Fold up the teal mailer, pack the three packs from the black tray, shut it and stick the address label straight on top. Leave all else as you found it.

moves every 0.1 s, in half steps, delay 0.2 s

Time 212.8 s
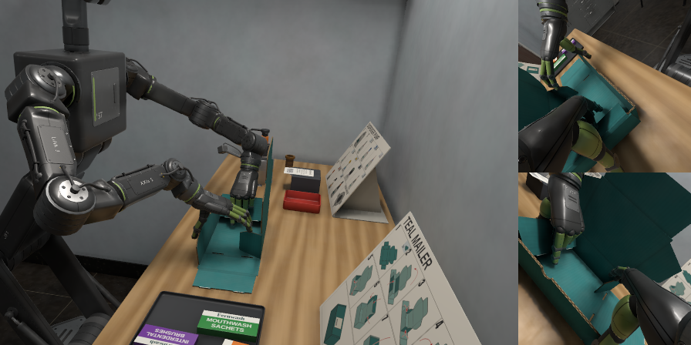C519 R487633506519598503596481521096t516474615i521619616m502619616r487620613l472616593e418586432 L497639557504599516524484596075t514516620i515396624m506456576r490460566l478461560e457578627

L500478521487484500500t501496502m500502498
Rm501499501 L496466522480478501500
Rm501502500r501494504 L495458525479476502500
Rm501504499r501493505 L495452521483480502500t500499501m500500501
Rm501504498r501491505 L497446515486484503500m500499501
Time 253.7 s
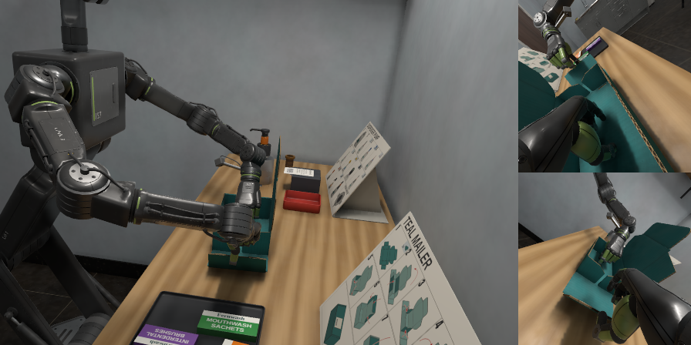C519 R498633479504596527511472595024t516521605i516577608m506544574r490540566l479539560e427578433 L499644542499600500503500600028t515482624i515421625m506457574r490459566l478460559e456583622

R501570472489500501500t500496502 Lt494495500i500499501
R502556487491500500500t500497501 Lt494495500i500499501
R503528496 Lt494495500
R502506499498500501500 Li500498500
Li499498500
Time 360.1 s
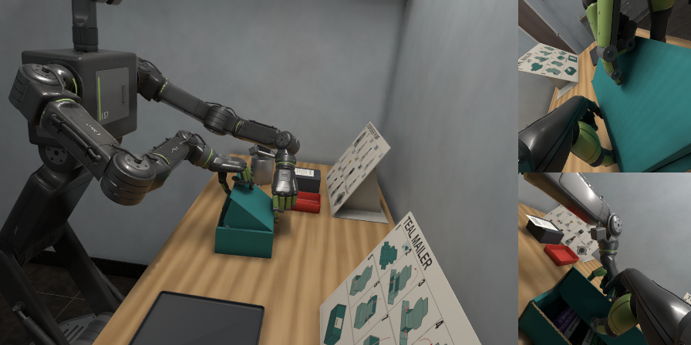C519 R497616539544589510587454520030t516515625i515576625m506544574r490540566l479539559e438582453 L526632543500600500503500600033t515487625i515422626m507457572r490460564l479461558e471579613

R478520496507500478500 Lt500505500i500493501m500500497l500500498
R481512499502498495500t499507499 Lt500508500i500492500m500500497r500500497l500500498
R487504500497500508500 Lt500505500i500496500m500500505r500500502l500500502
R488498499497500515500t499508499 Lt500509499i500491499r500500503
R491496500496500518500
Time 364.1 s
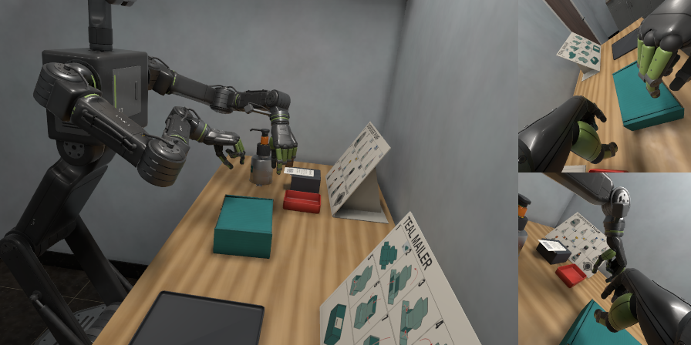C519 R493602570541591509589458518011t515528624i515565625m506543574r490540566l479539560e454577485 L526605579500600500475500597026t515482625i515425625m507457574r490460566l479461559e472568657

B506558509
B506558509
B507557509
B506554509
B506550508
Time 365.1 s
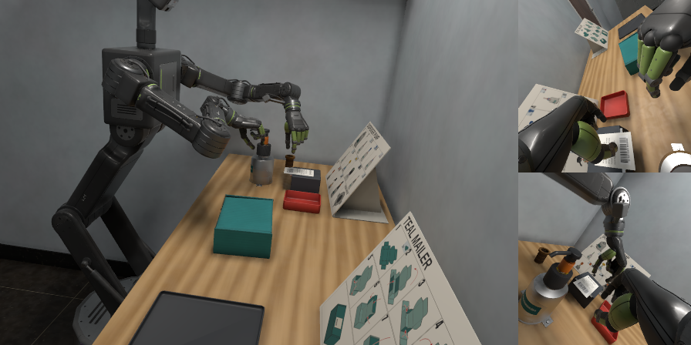C519 R508602627541591511588458523011t515528624i515565625m506543574r490540566l479539560e473577537 L540605638500600500470500595026t515482625i515425625m507457574r490460566l479461559e482568710

hold
hold
hold
hold
hold
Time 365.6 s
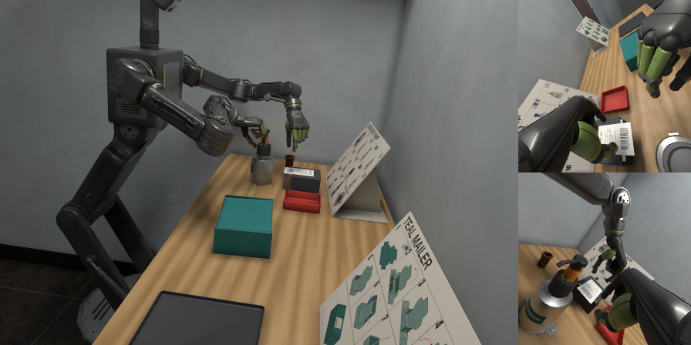C519 R509602631541591511587458524011t515528624i515565625m506543574r490540566l479539560e475577544 L541604641500600500469500595026t515482625i515425625m507457574r490460566l479461559e483568717

hold
hold
hold
hold
R513526500507500478500
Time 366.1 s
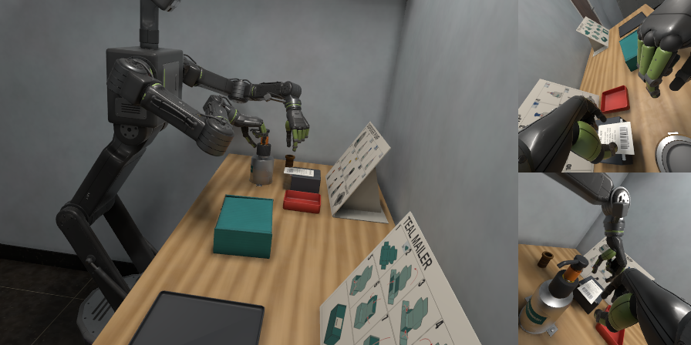C519 R509602631541591511587458524011t515528624i515565625m506543574r490540566l479539560e475577544 L541605642500600500469500595026t515482625i515425625m507457574r490460566l479461559e483568717

R530556502513500459500
R535568502515500451500e466554491
R533568503514500450500e467552502
R533570503514500450500e466554513
R529562503514498454500e472548524
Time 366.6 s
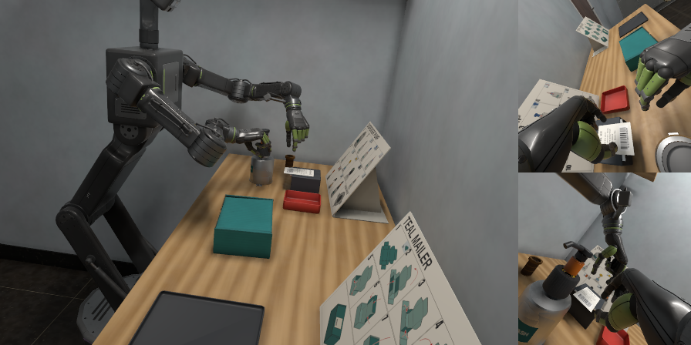C519 R518614632568571518568429518011t515528624i515565625m506543574r490540566l479539560e468588543 L541605642500600500469500595026t515482625i515425625m507457574r490460566l479461559e483568717

R514538501509498470500
R503512501
hold
hold
hold
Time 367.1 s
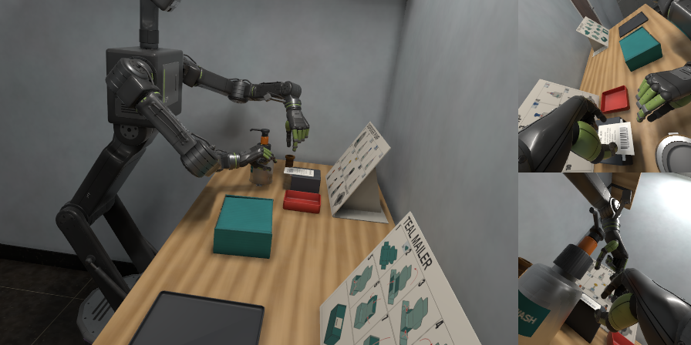C519 R522623633582553523551415514011t515528624i515565625m506543574r490540566l479539560e464594546 L541605642500600500469500595026t515482625i515425625m507457574r490460566l479461559e483568717

hold
R498496496
hold
L497498499
R499498498
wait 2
R517512507 L502482495
R536526513 L504464491
R539526513 L506458490
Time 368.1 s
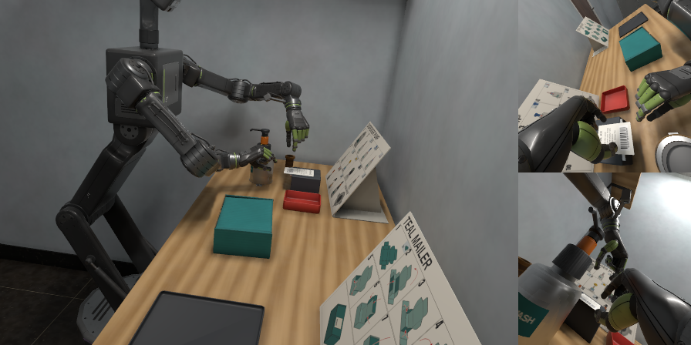C519 R523623633582553523551415514011t515528624i515565625m506543574r490540566l479539560e464595547 L541604642500600500469500595026t515482625i515425625m507457574r490460566l479461559e483568717

R533518512 L504460491
R529510507 L504460491
R526502507e510492519 L504462491
R526496507e512488519 L501476493
R523496506 L498490496
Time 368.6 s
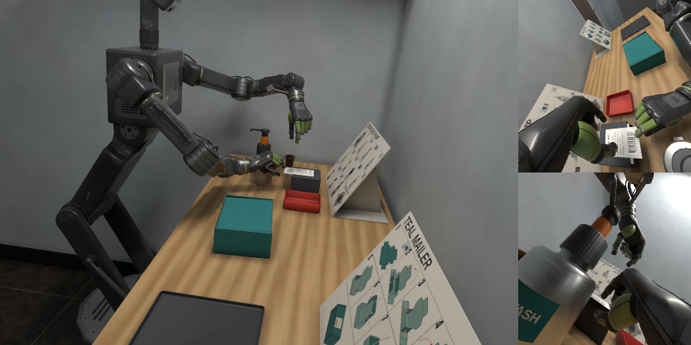C519 R532629636582553523551415514011t515528624i515565625m506543574r490540566l479539560e465595553 L543595640500600500469500595026t515482625i515425625m507457574r490460566l479461559e486564715

R514498501
hold
R497496499
Rt500505500i500496500
hold
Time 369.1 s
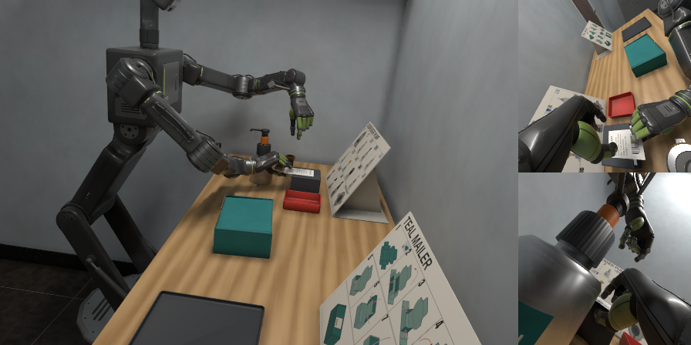C519 R538629638582553523551415514011t515528624i515565625m506543574r490540566l479539560e467594556 L543592640500600500469500595026t515482625i515425625m507457574r490460566l479461559e487563714

Rt500505500i500495500
Rt500505500i501495500
Rt500504500i501495500
Rt500505500i501495500
Rt500505500i500495500
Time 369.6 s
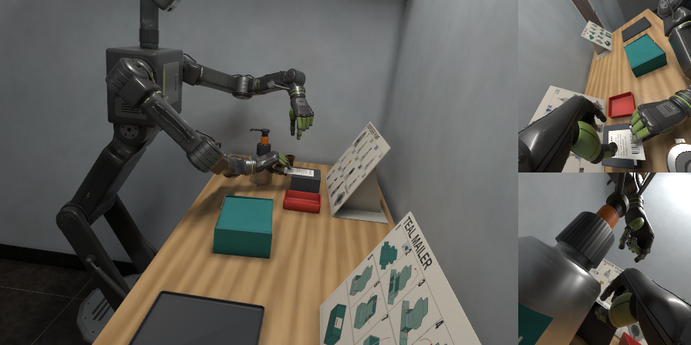C519 R538629638582553523551415514001t515535624i516559626m506543574r490540566l479539560e467594556 L543592640500600500469500595026t515482625i515425625m507457574r490460566l479461559e487563714

Rt500505500i500495500
Rt500502500i500499500
Rt500506497i501493497m500500499r500500499l500500499
Rt501513495i502487494m500500497r500500497l501500497
Rt501516493i503482492
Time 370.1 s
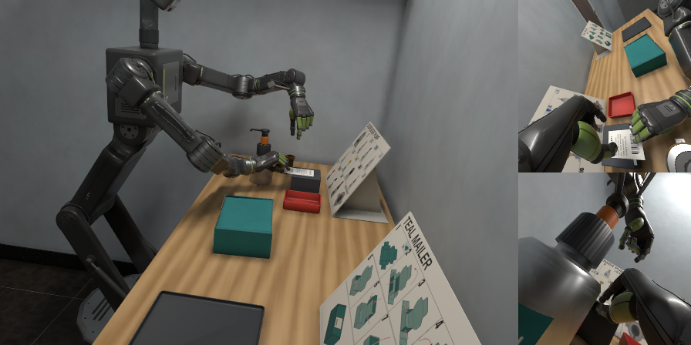C519 R537629638582553523551415514000t515539625i516555626m506543574r490540566l479539560e467594556 L543592640500600500469500595026t515482625i515425625m507457574r490460566l479461559e486563714

Rm500500497r500500497l501501497
Rm500500497r500500497l501500497
Rt501513495m500500497
Rm500500497r500500497l500500498
Rm500500497r500500497l500500498
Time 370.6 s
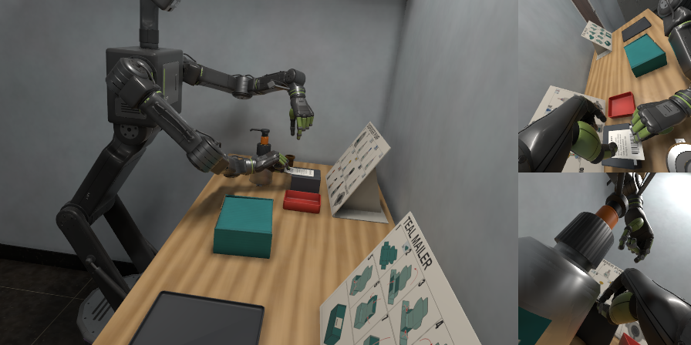C519 R538629638582553523551415514000t515542623i516554625m506544570r490540561l479539555e467594556 L543592640500600500469500595026t515482625i515425625m507457574r490460566l479461559e487563714

R495500498
R486496499m500500497r499501498l500501498
R473488501
R460478496m500500497r500501498 L496496497
R455464488
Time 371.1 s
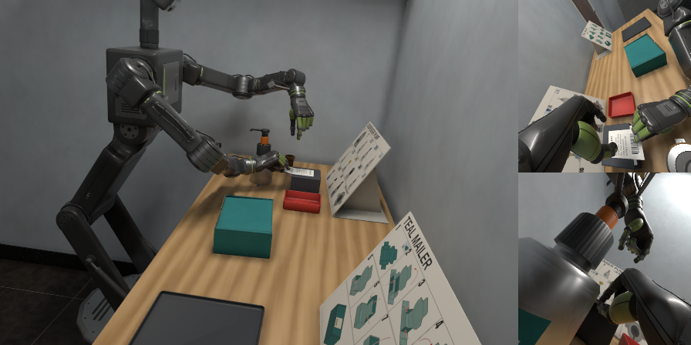C519 R538628638582553523551415514000t515542623i516554625m506544566r490540558l479540553e467594556 L544592640500600500469500595026t515482625i515425625m507457574r490460566l479461559e487563714

R458450479m500501498r500501499l500501499e504486464
R457440475e505480459
R456434471e504480455
R457436470r499502499e501480459
R472458481
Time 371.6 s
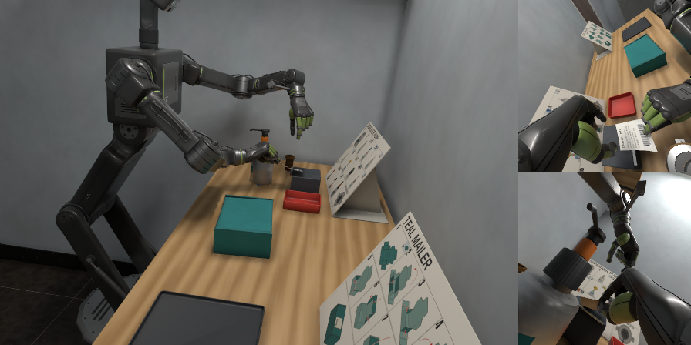C519 R525616634582553523551415514000t515542623i517552625m506545563r490542556l478541551e466591544 L543592640500600500469500595026t515482625i515425625m507457574r490460566l479461559e487563714

hold
hold
hold
hold
hold
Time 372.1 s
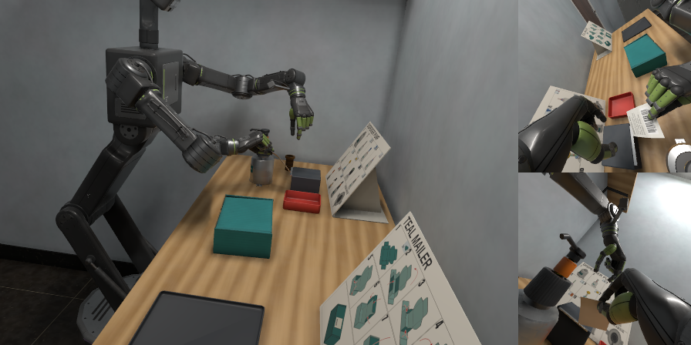C519 R521609631582553523551415514000t515542623i517552625m506545563r489543556l478541551e466589541 L543592640500600500469500595026t515482625i515425625m507457574r490460566l479461559e487563714

R479474468
R464452435
R474458412e478464412
R494474399503498501500e469454403
R509484393e457450401
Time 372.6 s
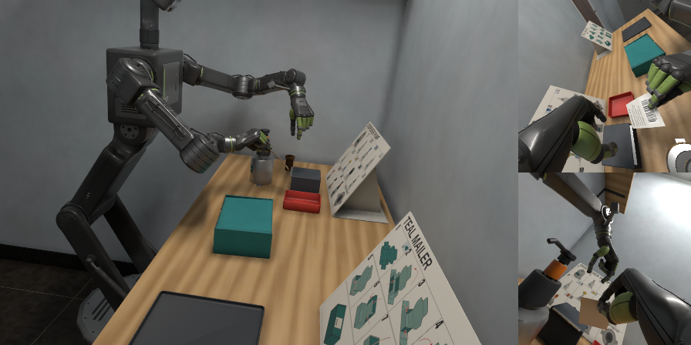C519 R516603622582553523551415514000t515542623i517552625m506545563r489543556l478541551e463585529 L543592640500600500469500595026t515482625i515425625m507457574r490460566l479461559e487563714

R514488393504498500500e448450405
R514488393504498500500e441450414
R514488393503498501500e435448419
R512488394503496501500e431446430
R514488393504498500500e430450440
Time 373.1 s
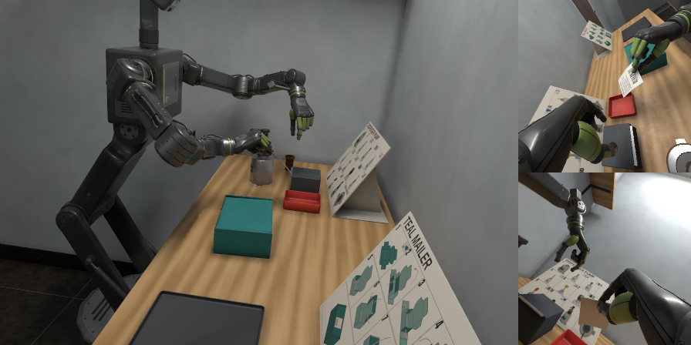C519 R519599593581553526551415512000t515542623i517552625m506545563r489543556l478541551e448571505 L543592640500600500469500595026t515482625i515425625m507457574r490460566l479461559e487563714

R516488392504498500500e428456450
R513488400503498501500e437462463
R507494440
R501496481
R500498500500500500500
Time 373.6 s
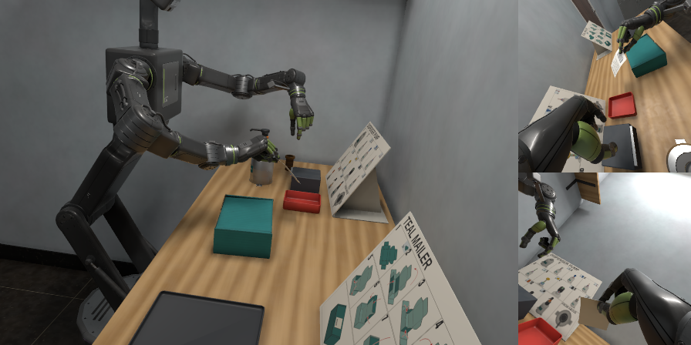C519 R522597565580553529552415511000t515542623i517552625m506545563r489543556l478541551e431560493 L543592639500600500469500595026t515482625i515425625m507457574r490460566l479461559e487563714

hold
R497498504
B500499500
B496493500
B489481500
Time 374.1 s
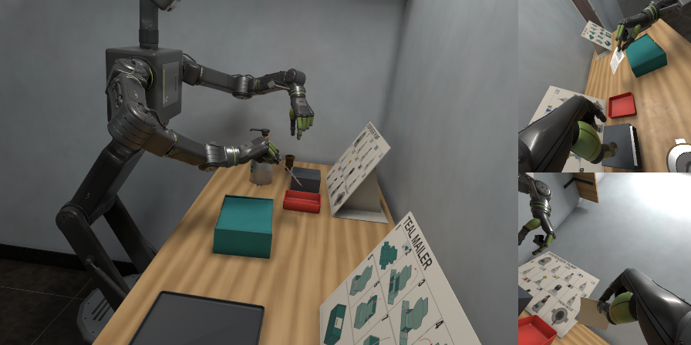C519 R523597565580553529552415511000t515542623i517552625m506545563r489543556l478541551e431560492 L543592639500600500469500595026t515482625i515425625m507457574r490460566l479461559e487563713

B481469500
B475459500
B472453500
B471451500
B473454500
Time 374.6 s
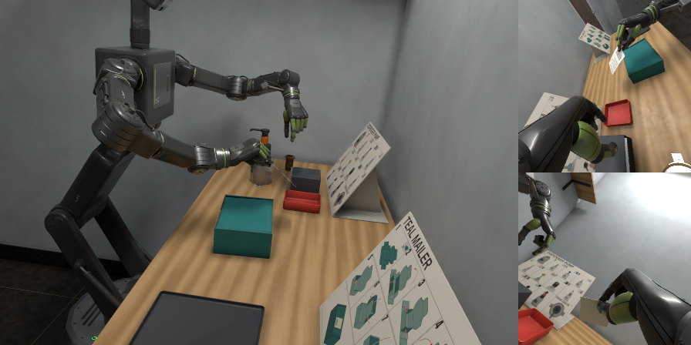C519 R512597551580553529552415511000t515542623i517552625m506545563r489543556l478541551e418560476 L532592626500600500469500595026t515482625i515425625m507457574r490460566l479461559e474563698

B477462500
B483472500
B491485500
hold
hold
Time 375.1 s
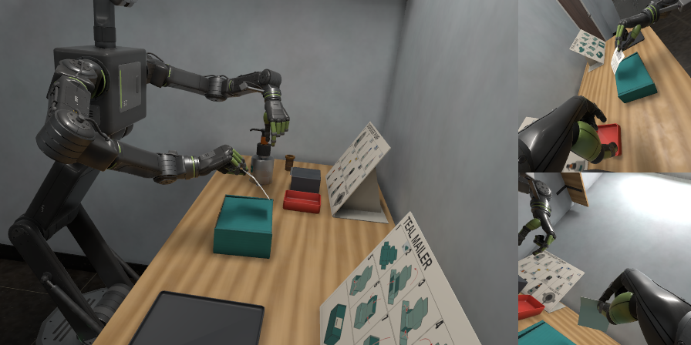C519 R496597531580553530552415511000t515542623i517552625m506545563r489543556l478541551e406560460 L517592606500600501469500595026t515482625i515425625m507457574r490460566l479461559e461563681

hold
hold
hold
hold
hold
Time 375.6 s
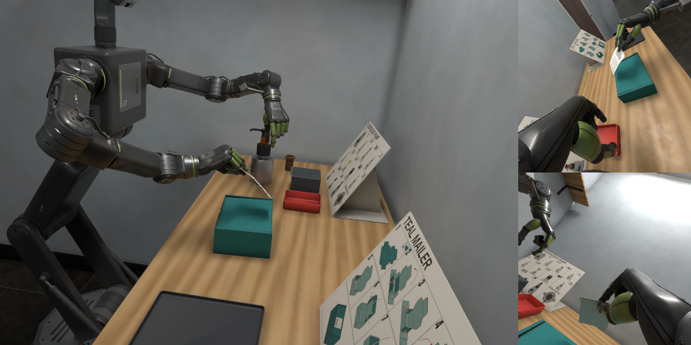C519 R497597532580553529552415511000t515542623i517552625m506545563r489543556l478541551e406560460 L518592607500600500469500595026t515482625i515425625m507457574r490460566l479461559e461563681

hold
hold
hold
R512522510 L492514463497496504500
R522542516 L486530426497490506500
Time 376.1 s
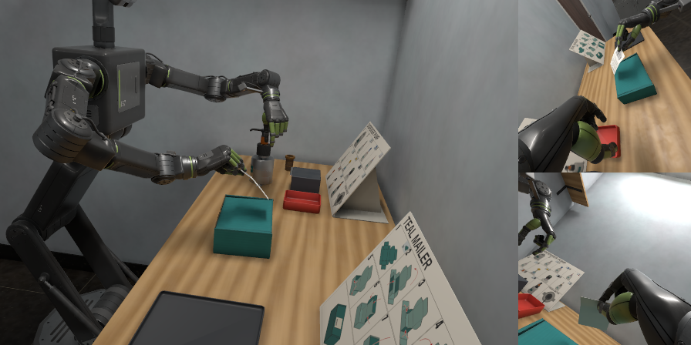C519 R497597532580553529552415511000t515542623i517552625m506545563r489543556l478541551e406560460 L518592607500600500469500595026t515482625i515425625m507457574r490460566l479461559e461563681

R517532511t503513495 L485538411497490508500
R506510503 L485536411497490508500
L484534414495488507500
L482534415495488507500
L482536415495490507500
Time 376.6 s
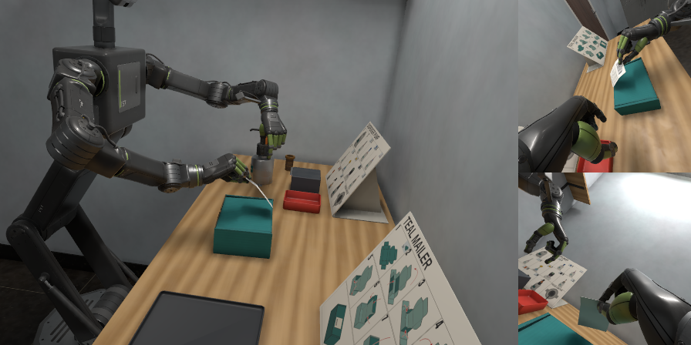C519 R501603534580553529552415511000t516542623i517552625m506545563r489543556l478541551e410564463 L515601586493600497462500592026t515482625i515425625m507457574r490460566l479461559e465569667

L485534420497490506500e511514440
L490520451498494505500
L497502486498498501500
R497496504
hold
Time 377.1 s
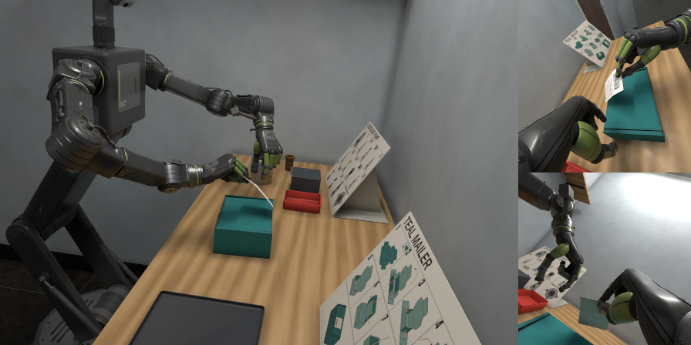C519 R501603534580553529552415511000t516542623i517552625m506545563r489543556l478541551e410565463 L511609567487599494454499589026t515482625i515425625m507457574r490460566l479461559e467572656

hold
hold
L499500503
R497498504
hold
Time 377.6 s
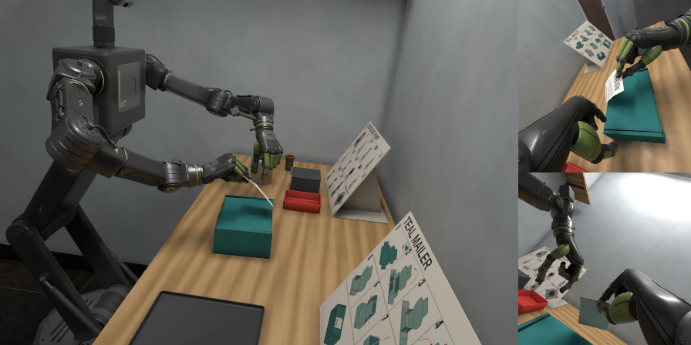C519 R500603534580553529552415511000t516542623i517552625m506545563r489543556l478541551e410564463 L511609568488599494454500589026t515482625i515425625m507457574r490460566l479461559e467572656

hold
R499498503
hold
R496502497509500500500
R491510491524502499500
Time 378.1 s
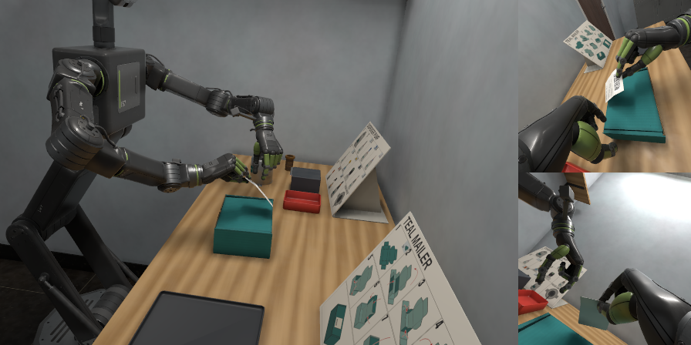C519 R500603534580553529552415511000t516542623i517552625m506545563r489543556l478541551e410565463 L511609568488599494454500589026t515482625i515425625m507457574r490460566l479461559e467572656

R487516484535504497500
R487516484538504496500e500524509
R490512489529504496500
R495504498514502497500
hold
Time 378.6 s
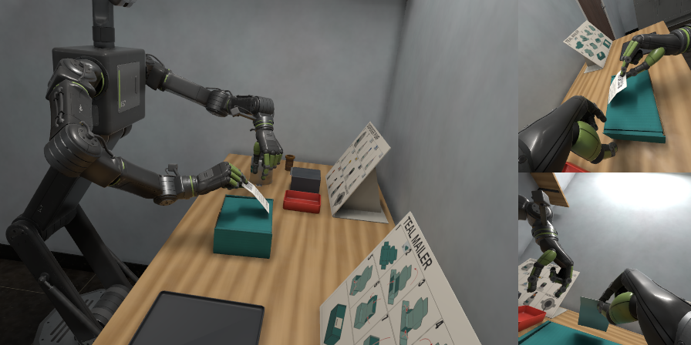C519 R498607531582541540550415486000t516542623i517552625m506545563r489543556l478541551e409570464 L511609568488599494454500589026t515482625i515425625m507457574r490460566l479461559e467572656

hold
hold
hold
R497512499500498500500
R495526498
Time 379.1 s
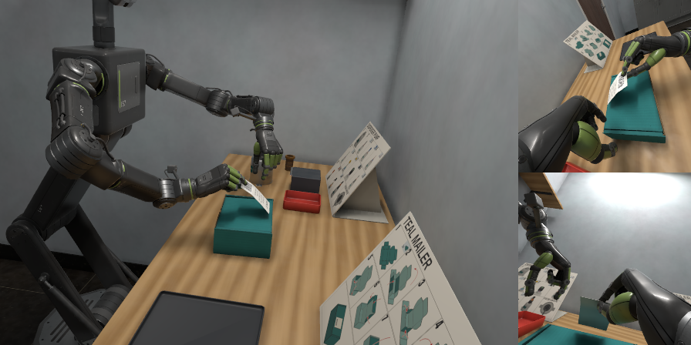C519 R498607531582540541549415484000t516542623i517552625m506545563r489543556l478541551e409570464 L511609568488599494454500589026t515482625i515425625m507457574r490460566l479461559e467572656

R489530501500498500500
R484528504 L498500496t500502500i500498500
R480526501 L497510461
R480526501 L497524420
R482528500 L496530398
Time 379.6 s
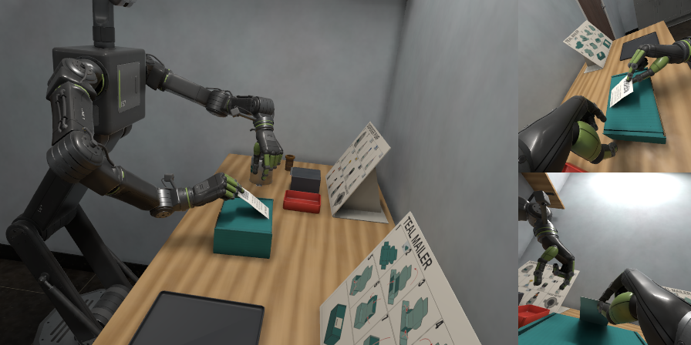C519 R496614531582540542550415485000t516542623i517552625m506545563r489543556l478541551e409573465 L511610567488599494454500589027t515482625i515424625m507457574r490460566l479461559e467572656

R482528500 L498532397
R483526502 L496530403499498498500
R484524504e506510508 L495532414e491490410
R489514506 L494540446e493488440
L496542480e496496471
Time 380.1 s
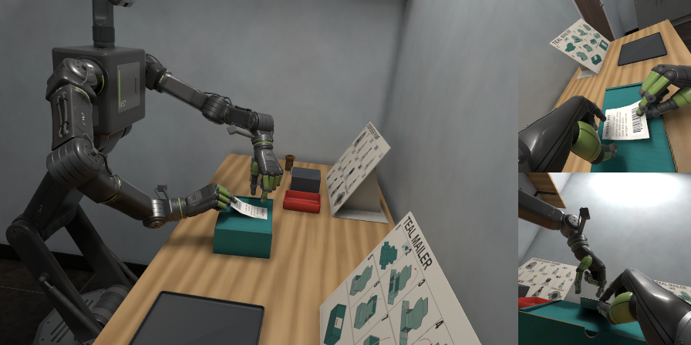C519 R491622530582540542550415485000t516542623i517552625m506545563r489543556l478541551e408577466 L511618539487599494454500589028t515483625i515423625m507457574r490460566l479461559e467574632

L497536499e498504488
L497526504e498504492
R498496501 L498522505e497504495
hold
L497524506
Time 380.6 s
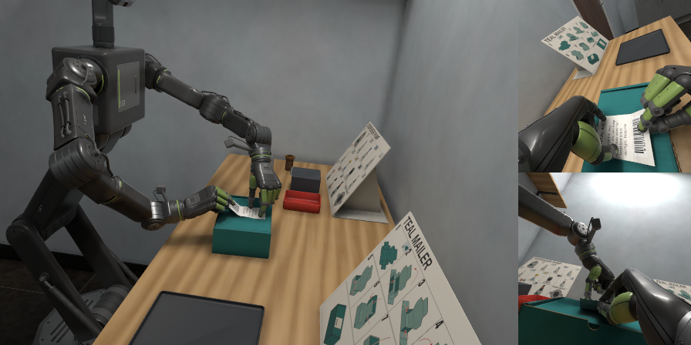C519 R490623531582540542550415485000t515542623i517552625m506545563r489543556l478541551e409577467 L510625534488599493454501589030t516485625i515423625m507457574r490460566l479461559e466571623

hold
Rt502510496i502488495 Lt499497499
Rt501503499i501496499 Li500498500
Rt500499500i500501500
R498498501t500497500i500503500
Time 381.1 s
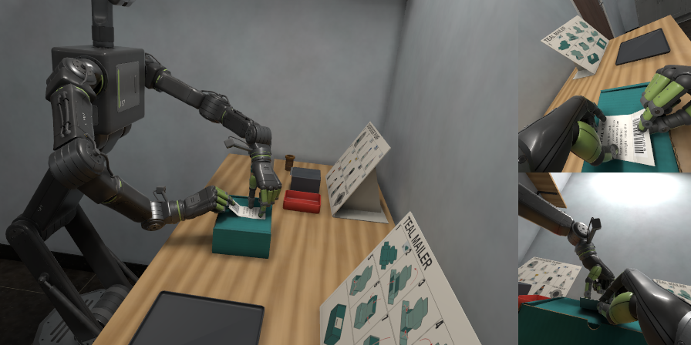C519 R490623531582540542550415485000t515541624i517552625m506545563r489543556l478541551e409578467 L510625534488599493454501589030t516486624i515424625m507457574r490460566l479461559e466571623

Rt500495500i499505500 L497522506t499496501
Rt501494500i499507500m500499505r500498504l500500503 Lt499497501i500499501
Rt501494500m500499504r500499503l500499503 Lt499493500i500504500m500500499r500499499l500500499
Rt501495500m500499508r500498507l501498506 Lt500490499i501508499m500500497r501500497l500500497
R498496501498500501500t502495500i499504500m500500504r500499504l500499504 Lt500491499i501507499l501500497
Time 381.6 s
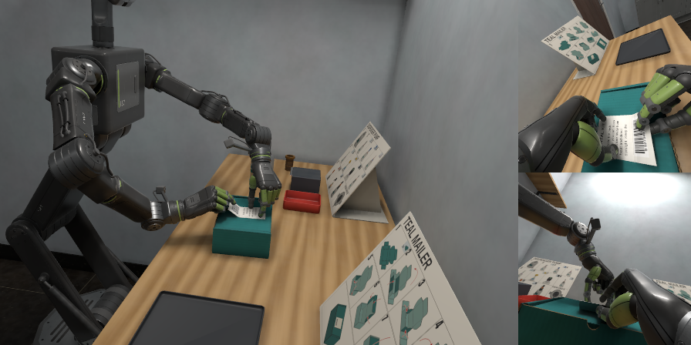C519 R490623531582540542550415485001t514534624i516558625m506544565r490542558l478541552e409578467 L510625534488599493454501589030t516485624i515424625m507457574r490460566l479461559e466571623

R493490499493498504500m500501504r500500504l500500503 Lt500492500i501505500m500500497r500500497
R486484496485496506500t502495500i499505500m500500502r500500502l500500502 Lt500494500i500499501m500500497r500500497l501499498
R474482489480496508500t503497500m500500502r500500502 Lt499496500i499497501m500500497r500499498
R462482484474494511500m500500502r500500502 Lm500500499l500500499
R462482484476494510500t503502500i500501501m500500502r500500502l501500501 Lt496498500i498495501m500500501r500499500l500500501
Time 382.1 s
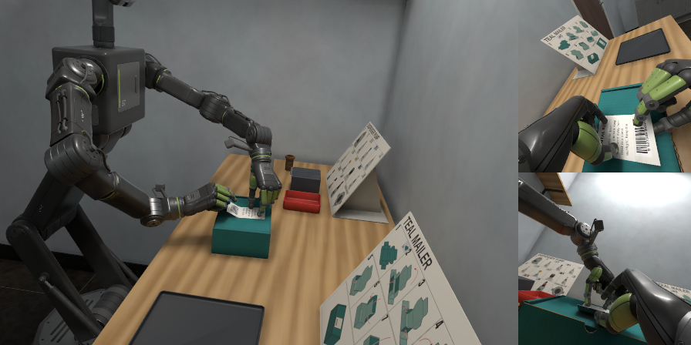C519 R489622530579547539553416494015t514524625i515564625m506544572r490541564l478540558e406573464 L510625533487599493454500589025t519483624i517430625m507457569r490460561l479460555e466571623

R467484485479496511500t503504499r500499501 Lm500500502r499500501
R472486485481496510500t503505499 Lt494501500i499494500m500500502r499500502l500500502
R475486484481496510500t501499499i500506500l500499501 Lm500500502r500500502
R487484480481496510500t499484500i500518500 Lt493504500i500494500m500500504r500501503l500501503
R495478473479494511500t498478500i500523500 Lt491505501i499494501r500500502
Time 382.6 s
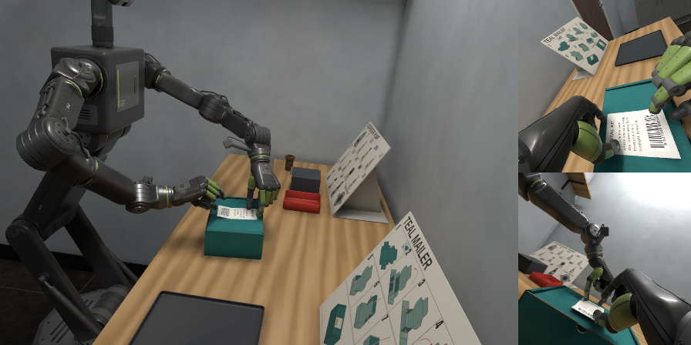C519 R481619525573560532560421511013t517526624i515566626m506544574r490540566l479540559e398565459 L510625533488599493454501589023t521480624i515427625m507457570r490459563l479460557e466571623

R498476470479496511500 Lt490506501i499493501r500500502
R497476468478496509500 L504520512t489507501
R497476468476496510500 L502514512t488508501i499492501r500500501
R497474465475496513500 L502506512t487508501
R497472465477496512500 L501498511t488508500e505492506
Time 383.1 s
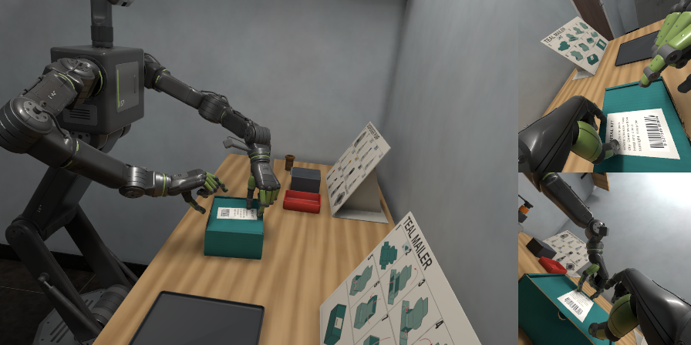C519 R478613515565574520567433530047t515504624i515589626m506544574r490540566l478539560e386553455 L509625533488599493453501589026t518481624i515422625m507457574r490460566l478461559e466571623

R497472468478496509500 L497492511i500501500
R495480482485496506500 L481486508t500500499i501501500
L463482503t506490499i501507499m500500499r500500499l501500499
L449486502500500500500t508483498i502512498m500500497r500500497l501500497
L446494504t505497500i500504499m499500500r500500501l501500500
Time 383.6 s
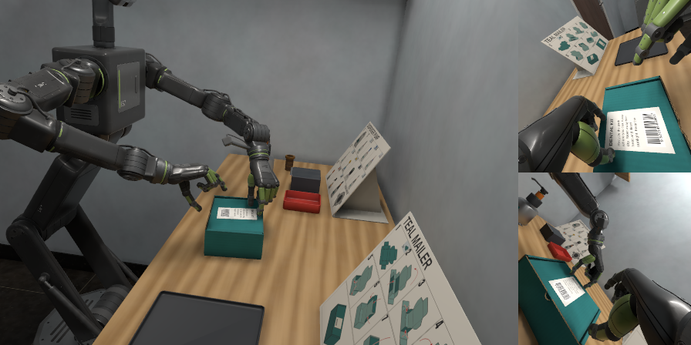C519 R478609508558581510571444542047t515504624i515589626m506544574r490540566l478539560e379548454 L506623535488599493453500589031t510485624i515421626m507457574r490460566l479461559e468570628

L457506504t502505501i499497501m500500501r500500501l500500501
L474514502i499494501m500500502r500500502
L488520502l500500501
L495522503
L497514504
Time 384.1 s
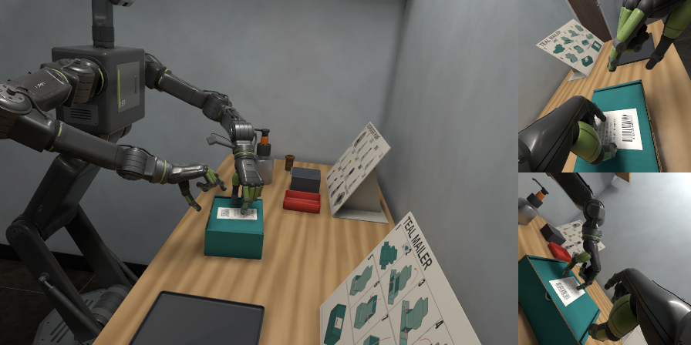C519 R478609508558581510571443542047t515504624i515589626m506544574r490540566l478539560e379548454 L497626535488599493453500588028t515483624i515423625m506457574r490460566l479461559e468572632

hold
L497514504
hold
Lt501500500
hold
hold
Li500498501
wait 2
L496498505
L496484505i500497501
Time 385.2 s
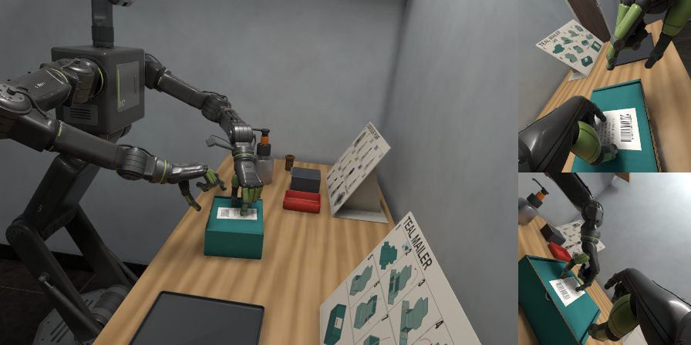C519 R477609509558581510571443542047t515504624i515589626m506544574r490540566l478539560e379548454 L497626534488599493453501588029t515484624i515424625m506457574r490460566l479461560e467573631

L490476498
L480474497500498500500i500501499e507482501
L467484493500494500500
L461496491500492500500
L471512493
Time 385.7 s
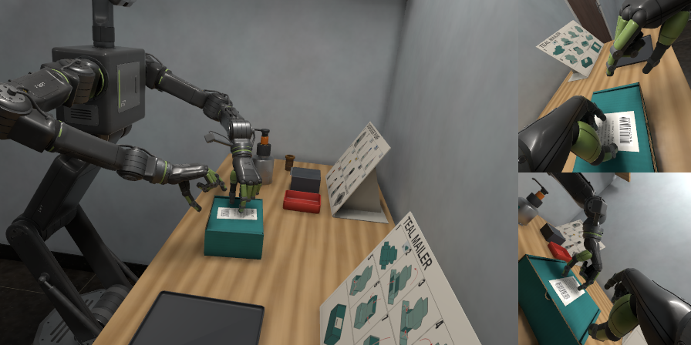C519 R478609508558581510571443542047t515504624i515589626m506544574r490540566l478539560e378548454 L495622534488599493452500588029t515484624i515422626m506457574r490460566l479461560e469570632

L487522498
L496524502
L499522503
L499512503
Lt499499500
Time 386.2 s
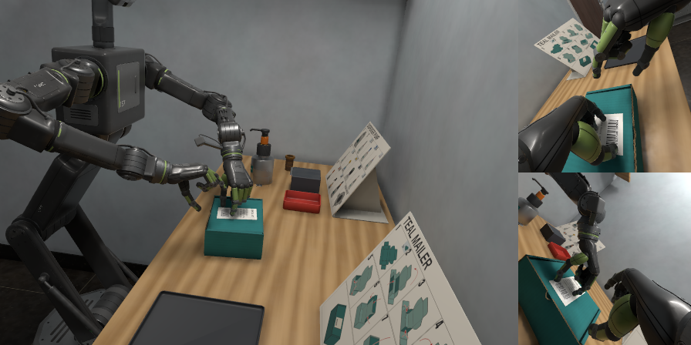C519 R478609508558581510571443542047t515504624i515589626m506544574r490540566l478539560e379548454 L490626532488599493450500586029t515484624i515423625m506457574r490460566l479461560e468573632

L497512504i500499501
hold
L498506505t499506501i500492501
R499498503 L497476508t500513500i501483500
L499442514t499515500i501481500
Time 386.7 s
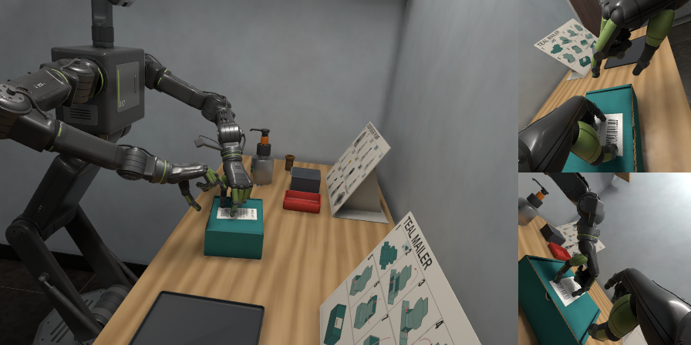C519 R477609509558581510571443542047t515504624i515589626m506544574r490540566l478539560e379548454 L490626532489599492450501586029t515485624i515424625m506457574r490460566l479461560e467573631

L499430541t500508499i500491499
L497446576t500501500i500501500e513472572
L496462599
L496466608i500503500
L497468610
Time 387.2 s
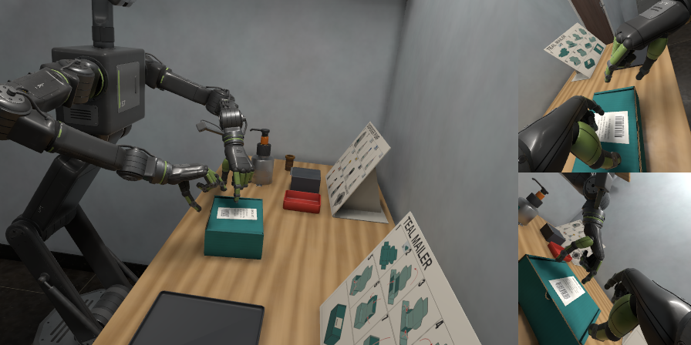C519 R478609508558581510571443542047t515504624i515589626m506544574r490540566l478539560e379548454 L490615540489599493450500586050t515497624i515408625m506457574r490460566l479461560e470568641

L498468607
L498470607
L497472601e472476589
L498482564
L499492523
